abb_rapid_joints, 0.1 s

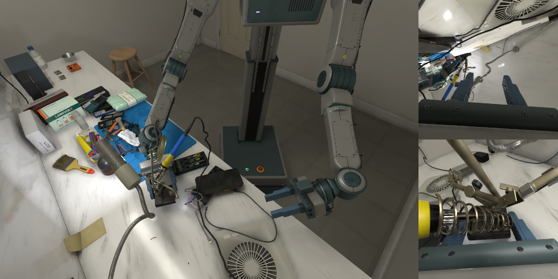R joints 6 28 74 -99 31 -52, 656 -429 68, 85 30 -44, 27 -95 -14, 70. L joints 43 -11 35 70 -69 61, 739 -90 148, 17 -95 -27, 94 7 35, 51. Torso joints 836. Camera 1000 -242 715, -67 -4 -74, -2 100 -4
T_ROB_R: MoveAbsJ [5.9,28.3,74.2,-99.1,31.2,-51.6], vmax, fine, tool0;
T_ROB_R: g_MoveTo 69.9;
T_ROB_L: MoveAbsJ [42.6,-10.5,34.5,70.2,-68.5,61.3], vmax, fine, tool0;
T_ROB_L: g_MoveTo 50.9;
Set_torso [836.4];

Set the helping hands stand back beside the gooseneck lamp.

T_ROB_R: MoveAbsJ [9.6,29.3,65.1,-90.3,33.2,-65.0], vmax, fine, tool0;
T_ROB_R: g_MoveTo 60.0;
T_ROB_L: MoveAbsJ [42.5,-10.5,34.7,70.2,-68.6,61.4], vmax, fine, tool0;
